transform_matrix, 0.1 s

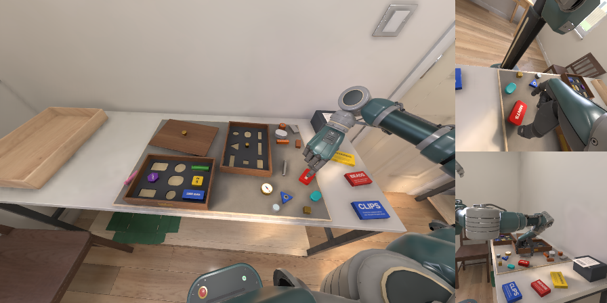R 348 -392 86, 0 0 -100, -52 85 0, 50, tips 15 2 124, 15 91 126, 7 44 74, -10 41 66, -22 39 59. Base. Head -14 49. Camera 127 -25 516, 64 -16 -76, -25 -97 0
matrix: -0.852 -0.524 0.002 0.348 -0.524 0.852 0.002 -0.392 -0.003 0.001 -1.000 0.086; gripper: 0.050; thumb: 0.015 0.002 0.124; index: 0.015 0.091 0.126; middle: 0.007 0.044 0.074; ring: -0.010 0.041 0.066; little: -0.022 0.039 0.059
base: 0.000 0.000 0.000
head: -0.251 0.853

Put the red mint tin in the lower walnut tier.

matrix: -0.856 -0.517 0.010 0.348 -0.517 0.856 0.001 -0.391 -0.009 -0.004 -1.000 0.076; middle: 0.007 0.044 0.073; little: -0.021 0.039 0.059
head: -0.249 0.853
